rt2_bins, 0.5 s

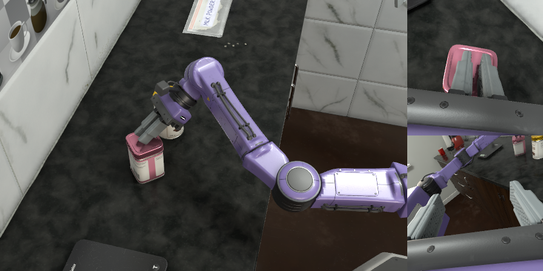R 448 -58 311, -24 96 -17, 95 20 -22, 94. L 549 694 134, 6 78 -62, 100 -7 1, 14. Camera -249 1019 1056, 58 -36 -73, -52 -86 1

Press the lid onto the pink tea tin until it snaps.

0 128 128 128 128 128 128 0 128 128 130 128 128 128 218
